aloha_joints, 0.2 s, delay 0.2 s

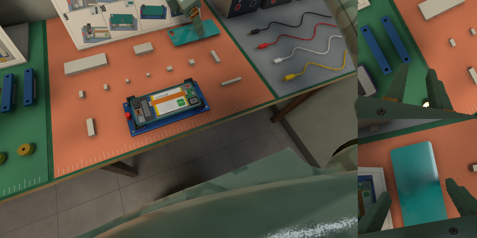R joints 115 24 -102 75 -142 126 93, 635 -232 46, 1 -42 -91, -100 -3 0, 85. L joints 128 73 -98 126 -109 85 -11, 506 263 116, 32 -27 -91, -65 -76 0, 29. Torso joints 160. Base. Camera 209 -21 365, 38 -15 -91, -36 -93 0
[2.234, 1.271, -1.713, 2.196, -1.902, 1.476, -0.190, 0.26, 2.011, 0.426, -1.783, 1.312, -2.485, 2.204, 1.617, 0.77, 0.160, 0.000, 0.000, 0.000]

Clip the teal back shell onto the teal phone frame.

[2.233, 1.270, -1.713, 2.196, -1.902, 1.476, -0.189, 0.26, 1.997, 0.439, -1.768, 1.317, -2.480, 2.190, 1.621, 0.77, 0.160, 0.000, 0.000, 0.000]
